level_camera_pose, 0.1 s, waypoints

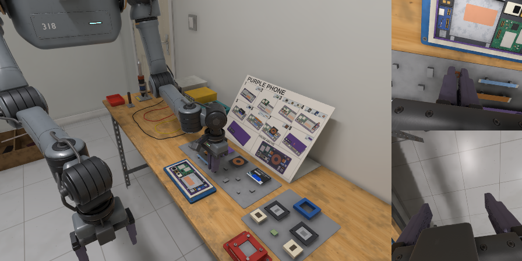R -198 504 319, 0 100 0, -85 0 -53, 94. L 62 556 664, 0 100 0, -55 0 84, 9. Base. Camera 603, 0 52 86, 100 1 0
R450626330500600500415500447094 L515639416500600500445500584009 B500500500

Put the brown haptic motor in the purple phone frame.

R450626329 L511638407500600500445500584006
